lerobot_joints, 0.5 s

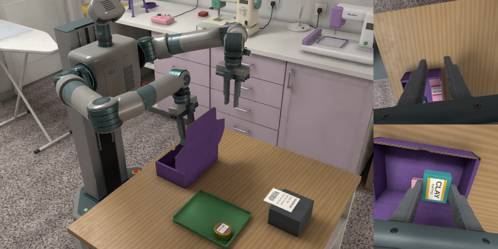R joints 100 25 -91 114 -88 89 -91, 545 -54 123, 14 1 -99, 0 100 0, 48. L joints 104 28 -83 90 102 -103 -26, 629 132 228, -1 0 -100, 100 1 -1, 32. Torso joints 574. Base. Camera 1325 -1060 993, -52 67 -53, 80 60 -3
{"right_j1.pos": 100.0, "right_j2.pos": 25.2, "right_j3.pos": -90.5, "right_j4.pos": 114.3, "right_j5.pos": -88.5, "right_j6.pos": 89.2, "right_j7.pos": -91.1, "right_grip.pos": 38, "left_j1.pos": 103.7, "left_j2.pos": 27.9, "left_j3.pos": -83.3, "left_j4.pos": 89.5, "left_j5.pos": 102.4, "left_j6.pos": -103.1, "left_j7.pos": -25.6, "left_grip.pos": 25, "t1.pos": 574.1, "forward.pos": 0.0, "left.pos": 0.0, "turn_left.pos": 0.0}

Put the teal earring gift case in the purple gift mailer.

{"right_j1.pos": 93.2, "right_j2.pos": 25.0, "right_j3.pos": -95.1, "right_j4.pos": 115.2, "right_j5.pos": -97.3, "right_j6.pos": 85.1, "right_j7.pos": -89.5, "right_grip.pos": 32, "left_j1.pos": 103.4, "left_j2.pos": 28.0, "left_j3.pos": -83.4, "left_j4.pos": 89.9, "left_j5.pos": 102.2, "left_j6.pos": -102.7, "left_j7.pos": -25.5, "left_grip.pos": 25, "t1.pos": 578.9, "forward.pos": 0.0, "left.pos": -0.1, "turn_left.pos": 0.0}
